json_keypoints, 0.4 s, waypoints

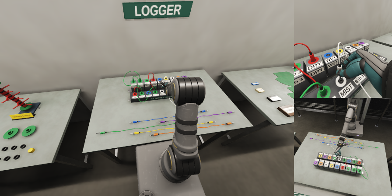R 598 -82 966, 59 40 -71, 56 -83 0, 2, tips 13 30 105, 13 51 106, 6 38 54. Base. Camera 16 147 1546, 63 -10 -77, -16 -99 0
{"arm": {"points": [527.7, -129.3, 1050.3, 591.8, -72.5, 965.5, 604.3, -90.9, 965.6], "thumb": [13.0, 29.6, 104.9], "index": [12.8, 51.4, 106.5], "middle": [5.8, 37.6, 53.7]}, "base": [0.0, 0.0, 0.000]}

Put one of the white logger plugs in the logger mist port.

{"arm": {"points": [527.2, -129.5, 1032.7, 592.0, -73.6, 947.9, 603.2, -90.2, 948.0], "thumb": [13.9, 37.6, 102.8], "index": [13.7, 42.5, 104.1], "middle": [5.8, 37.6, 54.3]}, "base": [-0.1, -0.1, 0.000]}
